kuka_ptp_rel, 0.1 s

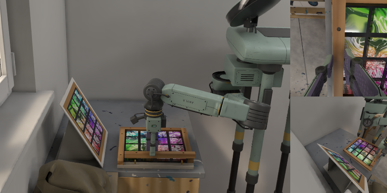R joints -100 102 76 114 73 98 -18, 550 278 78, 0 -1 -100, 2 -100 1, 21. Torso joints 543. Base. Camera 615 1656 847, -2 -93 -37, -100 1 3

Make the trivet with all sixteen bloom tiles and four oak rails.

PTP_REL {A1 -0.04, A2 -0.13, A3 0.12, A4 -0.09, A5 0.31, A6 -0.16, A7 0.39}
GRIP(0.4)
